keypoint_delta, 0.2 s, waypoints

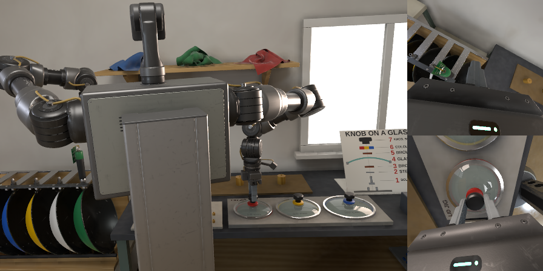R 173 615 1295, 0 100 0, 10 0 -100, 38. L -473 330 1420, -18 71 68, 97 0 25, 0. Base. Camera 1497, -1 26 97, 100 5 0

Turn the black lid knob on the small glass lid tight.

R499500501525500486475500513 L500500500504500501495500499 B500500500
